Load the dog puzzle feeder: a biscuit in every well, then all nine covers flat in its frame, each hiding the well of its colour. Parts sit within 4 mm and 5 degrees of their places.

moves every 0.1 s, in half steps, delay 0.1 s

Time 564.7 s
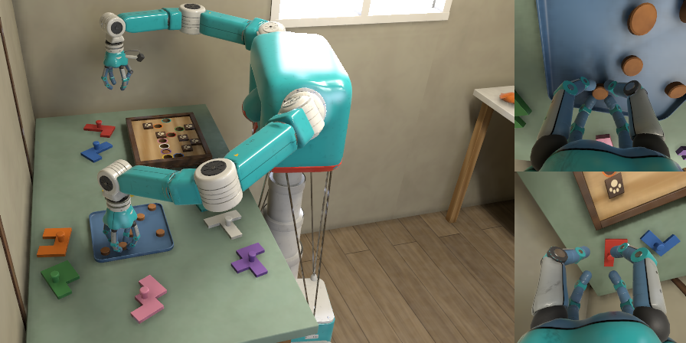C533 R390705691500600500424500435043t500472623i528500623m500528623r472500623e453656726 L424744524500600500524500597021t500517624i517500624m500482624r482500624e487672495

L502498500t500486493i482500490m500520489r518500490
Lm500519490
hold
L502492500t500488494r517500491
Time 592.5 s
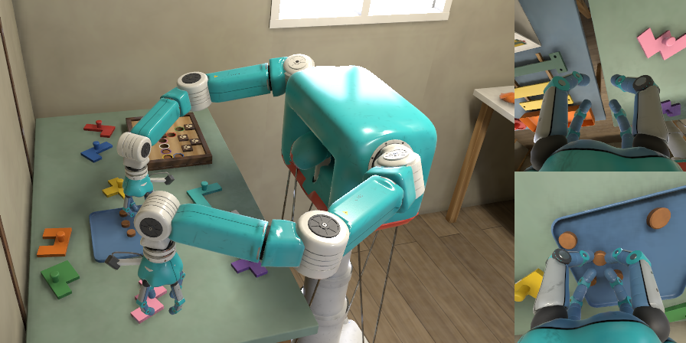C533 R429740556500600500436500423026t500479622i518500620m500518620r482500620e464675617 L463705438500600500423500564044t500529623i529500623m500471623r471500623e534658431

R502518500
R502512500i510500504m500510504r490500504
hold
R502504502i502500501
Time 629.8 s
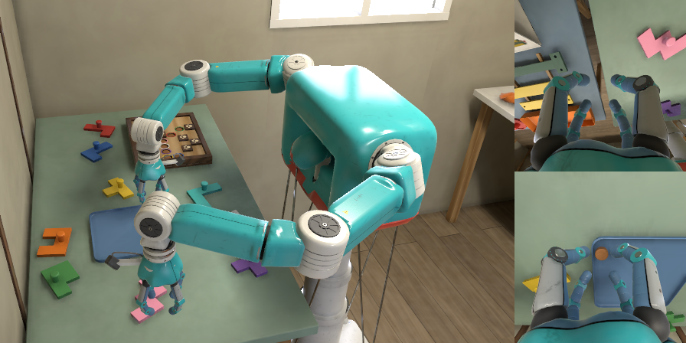C533 R435736568500600500455500411044t500472623i528500623m500529623r472500623e464672633 L463705438500600500423500564044t500529623i529500623m500471623r471500623e534657431

hold
hold
hold
R502498502t500504500i495500500m500495500r505500500
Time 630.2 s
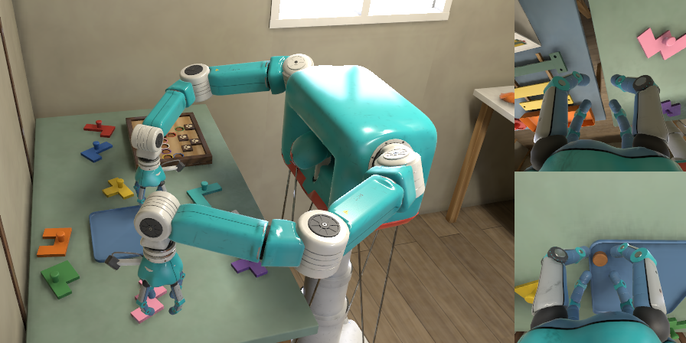C533 R435740568500600500455500410044t500472623i528500623m500529623r472500623e464675633 L463705438500600500423500564044t500529623i529500623m500471623r471500623e534658431

R502502500500502500500
R502502500t500505500i494500500m500495500r506500500
R502502500i498500500r502500500
R500502502t500506498i490500496m500490496r510500496
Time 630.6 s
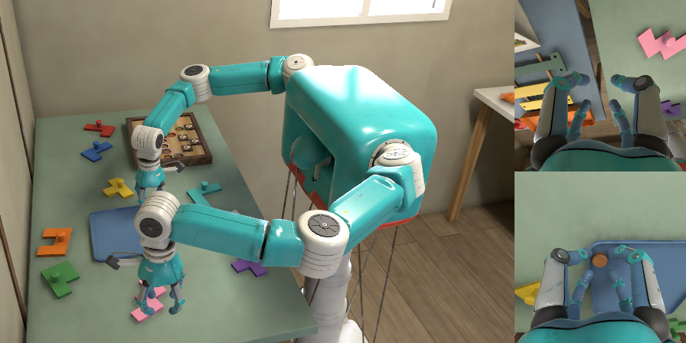C533 R435740568500600500455500411036t500476623i524500623m500525623r476500623e465675632 L463705438500600500423500564044t500529623i529500623m500471623r471500623e534658431

R500502500t500502500i498500500m500497500r502500500
R498498490t500505498i491500497m500492497r509500497
R495498483t500499501i503500501m500502501r497500501
R490496479i503500501m500503501r497500501
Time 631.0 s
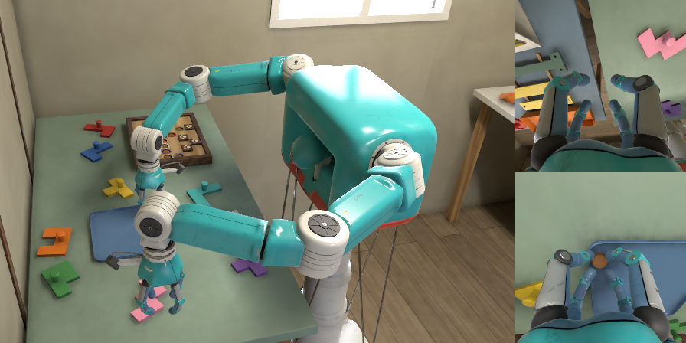C533 R435741567500600500455500411025t500480622i518500622m500519622r482500622e464675631 L463705438500600500423500564044t500529623i529500623m500471623r471500623e534658431

R490496479m500504502
R493498483
R496498489t500499501
hold
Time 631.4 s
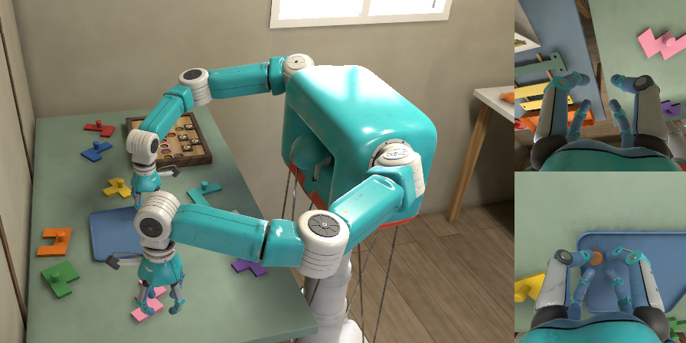C533 R433741563500600500455500411029t500479623i521500623m500521623r479500623e464676626 L463705438500600500423500564044t500529623i529500623m500471623r471500623e534658431

R503498504
hold
hold
R502498502
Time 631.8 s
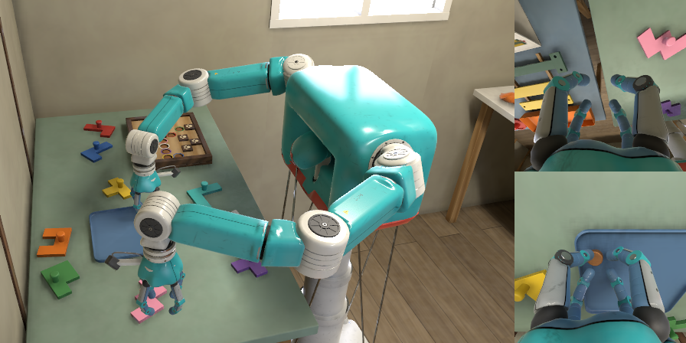C533 R433741563500600500455500411029t500479623i521500623m500521623r479500623e464676626 L463705438500600500423500564044t500529623i529500623m500471623r471500623e534658431

hold
hold
hold
hold
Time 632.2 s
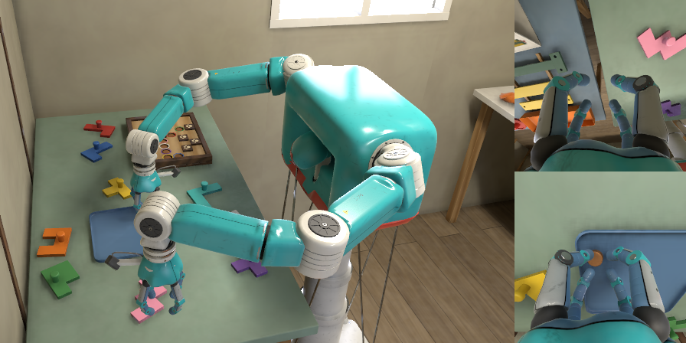C533 R433741563500600500455500411029t500478624i521500623m500521623r479500623e464676626 L463705438500600500423500564044t500529623i529500623m500471623r471500623e534658431

R506502501t500496499i504500500m500504500r496500500
R511506502t500492499i507500500m500507500r493500500
R508506501t500492499m500506500
R502506500t500494500
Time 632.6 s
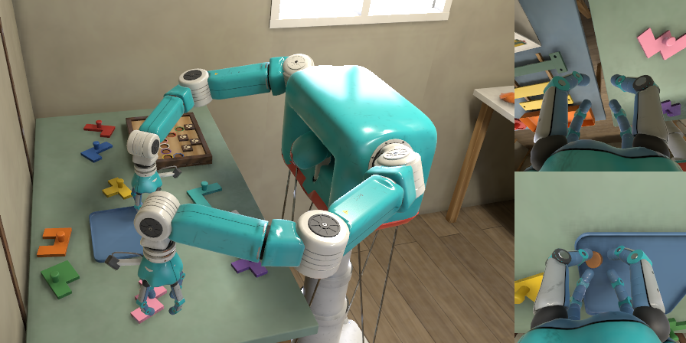C533 R434742563500600500455500411036t500475623i524500623m500524623r476500623e464676627 L463705438500600500423500564044t500529623i529500623m500471623r471500623e534658431

Rt500500501
hold
R502496502
Rt500501500
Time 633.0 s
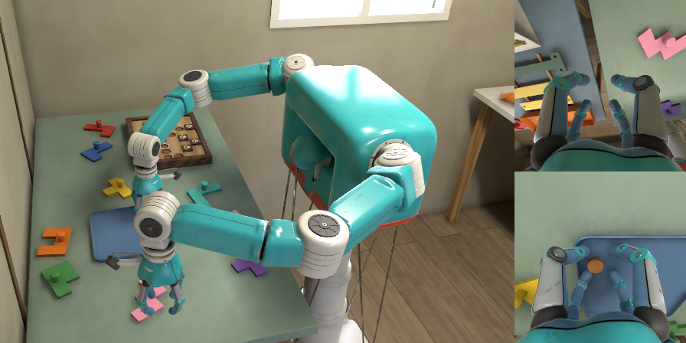C533 R434743563500600500455500411043t500471623i528500623m500528623r472500623e464677627 L463705438500600500423500564044t500529623i529500623m500471623r471500623e534658431

Rt500505500i496500500m500495500r504500500
Rt500513500i489500500m500488500r512500500
Rt500513500i489500500m500488500
Rt500506500i490500500m500494500r508500500
Rt500504500i495500500m500495500r505500500
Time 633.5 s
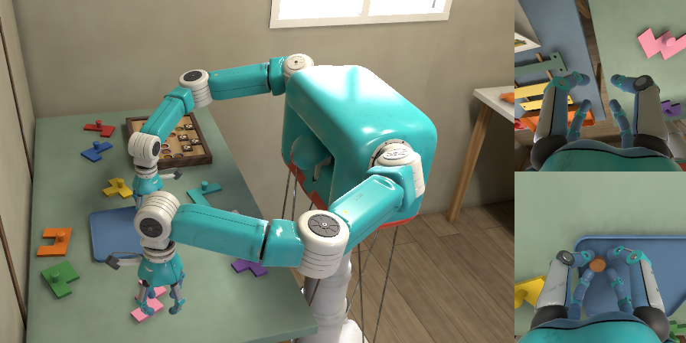C533 R434743563500600500455500411024t500482624i520500623m500519624r480500623e464677627 L463705438500600500423500564044t500529623i529500623m500471623r471500623e534658431

Rt500505498i497500498m500494497r505500498
Rt500510495i490500494m500486493r512500494
Rt500511494i487500493m500484491r515500492
R502494500t500508496i492500496m500488494r511500495
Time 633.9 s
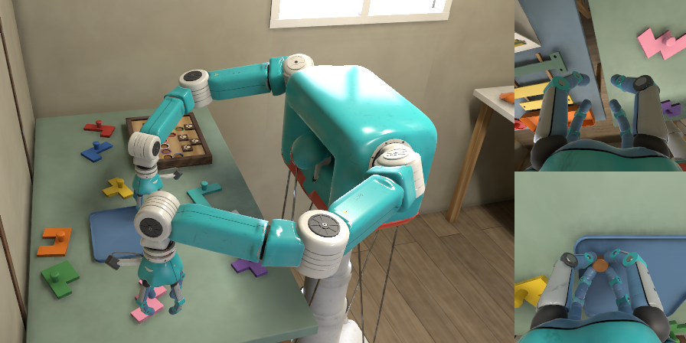C533 R434743563500600500455500411019t500484624i516500622m500517623r483500623e464677627 L463705438500600500423500564044t500529623i529500623m500471623r471500623e534658431

R502478500t500509495i491500495m500486493r512500494
R500458502i490500495m500485493r513500493
R500444514
R502444532
